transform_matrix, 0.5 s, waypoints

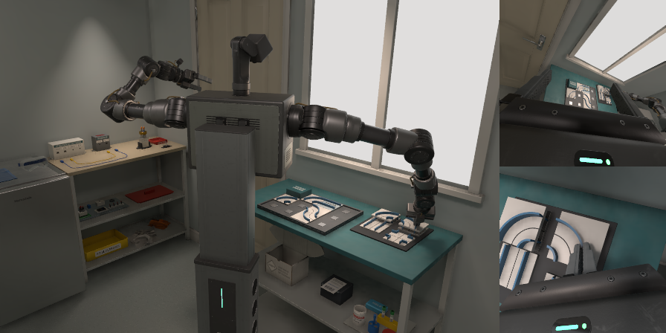R 460 -681 873, 57 1 -82, 2 -100 0, 4. L 499 344 1432, 64 -68 -36, -55 -73 41, 110. Base. Camera -1348 -480 1690, 90 29 -32, 31 -95 0
right matrix: 0.823 0.021 0.567 0.460 0.018 -1.000 0.011 -0.681 0.567 0.001 -0.824 0.873; gripper: 0.004
left matrix: 0.538 -0.553 0.636 0.499 0.061 -0.727 -0.684 0.344 0.841 0.407 -0.358 1.432; gripper: 0.110
base: 0.000 0.000 0.000

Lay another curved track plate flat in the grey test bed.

right matrix: 0.823 0.021 0.567 0.468 0.018 -1.000 0.011 -0.652 0.567 0.001 -0.824 0.911; gripper: 0.000
left matrix: 0.538 -0.553 0.636 0.500 0.061 -0.727 -0.684 0.344 0.841 0.407 -0.358 1.432
